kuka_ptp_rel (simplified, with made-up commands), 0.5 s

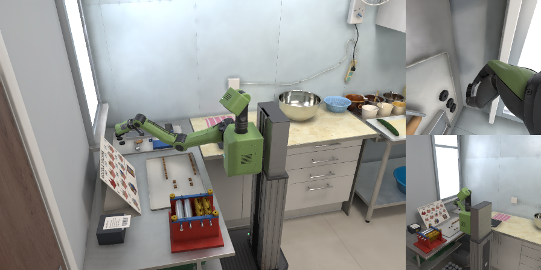R joints 55 29 70 -69 -48, 702 -511 967, 18 -78 -60, 97 23 -1, 18, tips 15 23 124, 15 67 125, 6 45 63, -10 43 56. Torso joints 557. Base. Camera 437 1406 1973, -12 -86 -49, -99 15 -3

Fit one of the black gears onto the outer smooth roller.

PTP_REL {A1 0.36, A2 1.02, A3 17.29, A4 -16.01, A5 -0.18}
GRIP(3.3)
